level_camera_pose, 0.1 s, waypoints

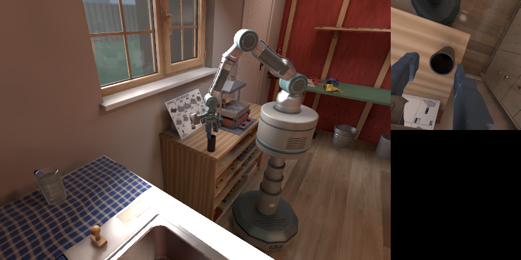R 96 696 1189, -1 100 0, -60 -1 -80, 72. Base. Camera 822, 0 48 88, 100 -1 0
R524674547499600500440499420072 B500500500

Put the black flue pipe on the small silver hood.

R524681548499600499440499420072
